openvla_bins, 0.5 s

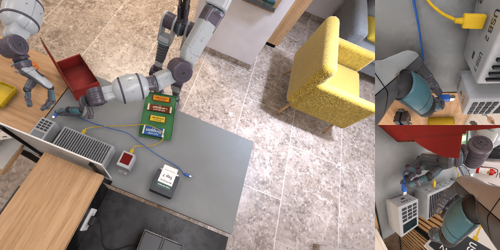R -684 -93 998, -32 93 19, 85 20 49, 31, tips 21 32 153, 30 84 154, 6 83 154. L -669 -65 1156, -98 14 -12, 10 -19 -98, 1, tips 21 -41 153, 25 -69 156, 9 -56 78. Base. Camera 1992, 18 -40 -90

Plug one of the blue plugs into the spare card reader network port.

128 128 128 128 128 128 67 128 128 128 128 128 128 128 128 128 129 128 127 128 128 128 0 128 132 129 127 125 129 128 128 128 128 128 128
